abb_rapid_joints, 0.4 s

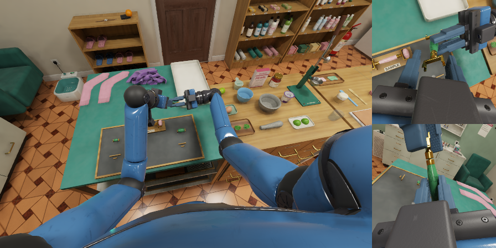R joints 6 31 60 90 -97 -123, 611 -53 265, -2 100 0, 83 2 55, 17. L joints -21 23 117 10 -101 -3, 576 -18 316, 52 -38 -77, -51 -85 8, 45. Torso joints 726. Base. Camera 100 -15 839, 54 -12 -83, -21 -98 0
T_ROB_R: MoveAbsJ [6.4,31.3,59.5,89.9,-97.4,-122.8], vmax, fine, tool0;
T_ROB_R: g_MoveTo 17.5;
T_ROB_L: MoveAbsJ [-21.4,22.8,116.8,9.7,-100.6,-2.9], vmax, fine, tool0;
T_ROB_L: g_MoveTo 45.5;
Set_torso [725.9];
Set_base [0.0,0.0,0.0];

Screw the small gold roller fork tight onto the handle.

T_ROB_R: MoveAbsJ [6.4,31.2,59.6,90.0,-97.4,-122.7], vmax, fine, tool0;
T_ROB_R: g_MoveTo 0.0;
T_ROB_L: MoveAbsJ [-21.3,22.7,116.7,9.8,-100.4,28.5], vmax, fine, tool0;
T_ROB_L: g_MoveTo 24.5;
Set_base [0.1,-0.1,0.0];
